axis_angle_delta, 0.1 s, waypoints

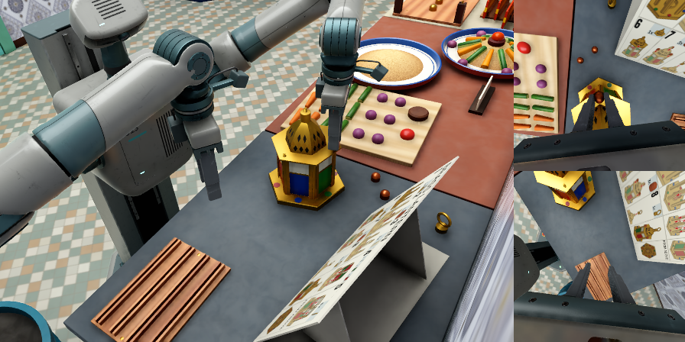R 454 -98 240, 0 0 -100, 88 -47 0, 42. L 508 239 150, 0 0 -100, 41 -91 0, 22. Base. Camera 939 -449 794, -53 52 -67, 75 66 -8

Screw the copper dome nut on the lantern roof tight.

right position: -0.1 0.0 0.0; rotation: 0.34 -0.93 0.12 0.2
left position: 0.1 0.0 0.0; rotation: 0.00 0.00 -1.00 45.1; gripper: 1.6
base: 0.0 0.0 0.0
